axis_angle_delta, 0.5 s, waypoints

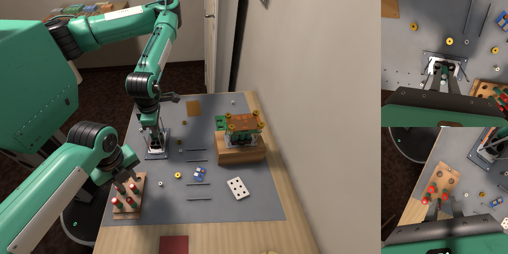R 440 -117 97, 2 0 -100, 56 83 1, 31. L 445 96 79, 0 0 -100, 25 -97 0, 17. Base. Camera 707 -286 592, -21 63 -75, 97 24 -7

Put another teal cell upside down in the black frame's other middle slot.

right position: 0.0 0.0 0.0
left position: 0.0 0.0 -0.7; gripper: 0.0
base: 0.0 0.0 0.0
